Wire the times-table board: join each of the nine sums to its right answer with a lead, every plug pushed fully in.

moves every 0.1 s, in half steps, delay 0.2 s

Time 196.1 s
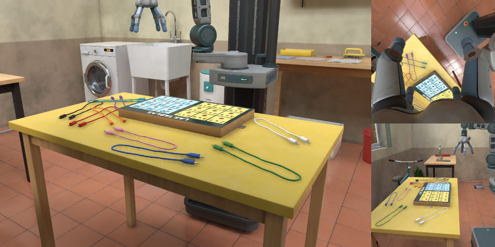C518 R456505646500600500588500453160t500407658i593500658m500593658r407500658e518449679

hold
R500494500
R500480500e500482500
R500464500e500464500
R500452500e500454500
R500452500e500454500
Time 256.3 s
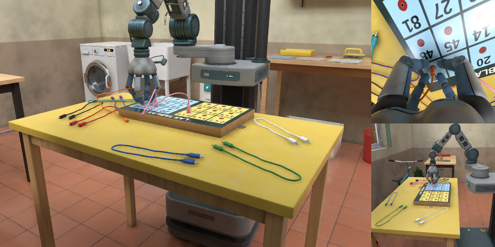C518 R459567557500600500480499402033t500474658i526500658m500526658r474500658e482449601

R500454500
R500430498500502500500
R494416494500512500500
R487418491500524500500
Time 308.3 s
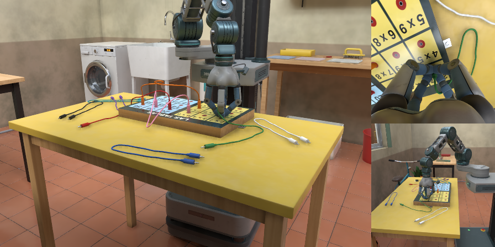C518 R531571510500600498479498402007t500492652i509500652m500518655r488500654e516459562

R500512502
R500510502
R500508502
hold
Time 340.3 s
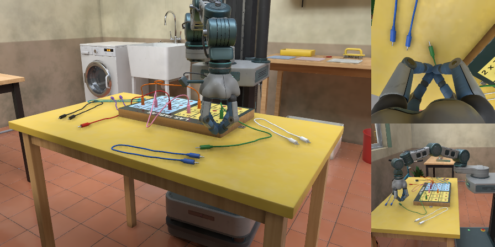C518 R523569462500600500575500566020t500479656i517500654m500518655r483500655e518486532

hold
hold
R492502503500506500500
R482506503500514500500
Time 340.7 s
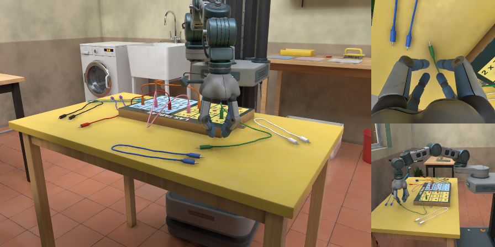C518 R523569462500600500575500566031t500475657i525500657m500525658r475500657e518486532

R462512505500526500500
R450518505500534500500
R456524503500530500500
R474528502498520500500
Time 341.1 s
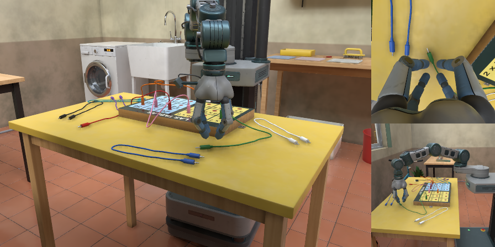C518 R516572463500600500585500552032t500475657i525500658m500525658r475500657e514486532

R490526501
R496518500
R500514500
R502512500500500500500
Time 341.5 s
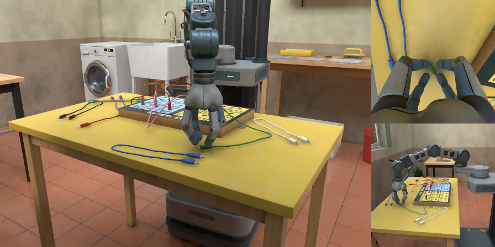C518 R512576463500600500590500545032t500475657i525500658m500525658r475500657e512488532

R500510500
R498508500t500505500i495500500m500495500r505500500
R500506500
R500502500t500505500i495500500m500495500r505500500
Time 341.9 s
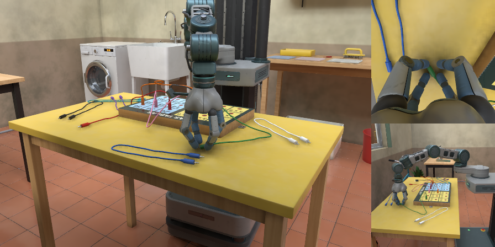C518 R512579463500600500590500544032t500475657i525500658m500525658r475500657e512489531

Rt500501500i495500500m500499500
R500500500t500503499i496500498m500494498r505500498
R500498500t500507496i490500495m500488494r512500494
R500496500t500512494i485500491m500481490r519500490
